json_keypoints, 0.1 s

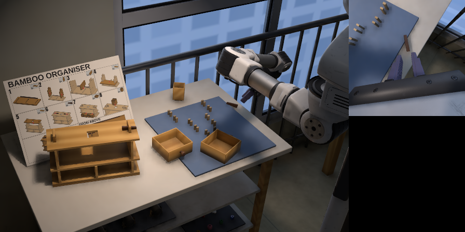R 671 -396 58, 50 17 -85, 33 -94 1, 22. Base. Camera -19 1070 1081, 47 -67 -58, -80 -60 3
{"arm": {"points": [612.0, -416.6, 160.6, 664.5, -376.6, 58.2, 678.4, -416.3, 58.4]}, "base": [0.0, 0.0, 0.000]}

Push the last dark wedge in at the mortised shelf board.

{"arm": {"points": [610.3, -420.4, 155.7, 663.1, -380.4, 53.5, 676.8, -420.1, 53.7]}, "base": [0.0, 0.2, 0.000]}
